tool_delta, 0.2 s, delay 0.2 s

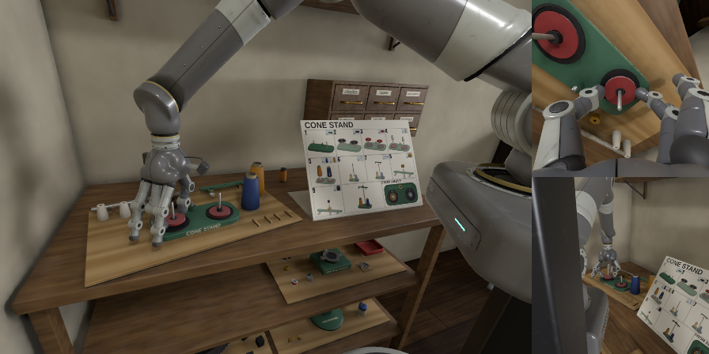R -215 338 550, 0 100 0, -31 0 -95, 51, tips 0 -38 176, 30 94 176, 0 36 178, -30 94 177. Base. Camera 1170, 2 38 93, 100 -5 0

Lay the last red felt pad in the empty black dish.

R500499500500500500510t500494500i500500500m500505500r500500500 B500500500
